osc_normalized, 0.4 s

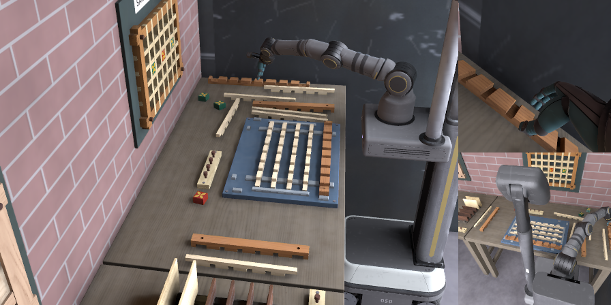R 635 -335 31, 24 1 -97, 1 -100 -1, 36, tips 13 15 105, 17 63 106, 3 63 105. Base. Camera 319 1924 1072, 17 -83 -54, -98 -19 -2

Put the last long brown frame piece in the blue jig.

[0.007, -0.003, 0.002, 0.000, 0.000, 0.000, 0.12, 0.000, 0.000, 0.000, 0.000, 0.000, 0.000, 0.000, 0.000, 0.000, 0.000, 0.000, 0.000]
